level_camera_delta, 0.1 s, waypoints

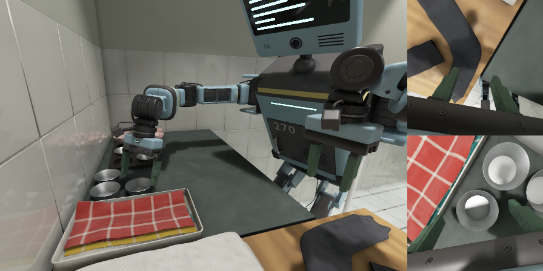R -189 299 518, -13 96 -23, -88 -1 47, 110. L 259 195 349, 0 100 0, -51 0 86, 55. Base. Camera 357, 1 30 95, 100 -3 0

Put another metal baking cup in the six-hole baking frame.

R500511500500496500500 L501501500500500500500 B500500500
